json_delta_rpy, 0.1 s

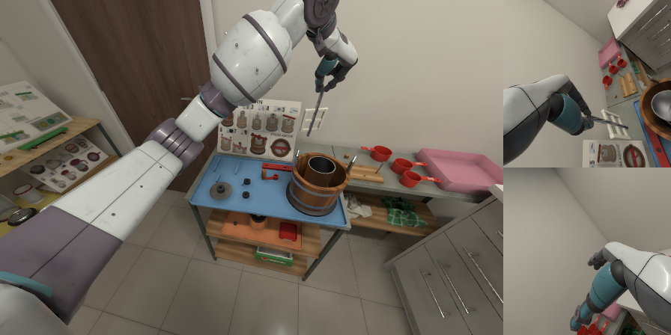R 459 -626 472, 94 29 -19, 34 -89 30, 119, tips 21 -14 152, 30 130 154, 6 130 155. L 824 -118 414, 44 9 -89, -34 94 -7, 0, tips 22 -46 153, 25 -71 155, 9 -56 79. Base. Head 10 43. Camera 221 13 589, 72 13 -68, 17 -99 0

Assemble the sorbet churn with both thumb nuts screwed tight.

{"left": {"position": {"x": -18.0, "y": -7.7, "z": 0.5}, "rotation": {"roll": -0.3, "pitch": 0.1, "yaw": -3.0}}}
